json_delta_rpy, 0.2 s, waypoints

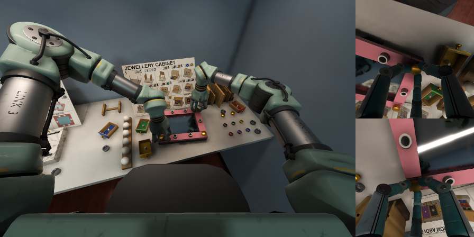R 618 -122 855, 0 -1 -100, 56 83 0, 19, tips 0 -17 146, 19 5 146, -9 13 145. L 416 80 856, -1 0 -100, -85 52 0, 19, tips 0 17 146, 9 -11 144, -20 -3 146. Base. Head 0 50. Camera 104 -2 1378, 64 0 -77, 0 -100 0

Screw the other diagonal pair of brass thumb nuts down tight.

{"right": {"position": {"x": -1.7, "y": 1.3, "z": 0.5}, "rotation": {"roll": 0.0, "pitch": 0.1, "yaw": -25.8}, "grip": 0.02, "thumb": {"thumb_x": 0.0, "thumb_y": 22.0, "thumb_z": -12.0}, "index": {"index_x": -33.0, "index_y": -8.5, "index_z": -18.5}, "middle": {"middle_x": 17.5, "middle_y": -23.6, "middle_z": -16.0}}, "left": {"position": {"x": 1.9, "y": 2.2, "z": 0.8}, "rotation": {"roll": 0.1, "pitch": -0.5, "yaw": -26.0}, "grip": 0.02, "thumb": {"thumb_x": 0.0, "thumb_y": -22.5, "thumb_z": -12.5}, "index": {"index_x": -15.8, "index_y": 19.6, "index_z": -14.3}, "middle": {"middle_x": 33.5, "middle_y": 6.4, "middle_z": -19.1}}, "base": {"forward": 0.0, "left": 0.1, "turn_left": 0.0}, "head": {"pan": -0.2, "tilt": 0.0}}
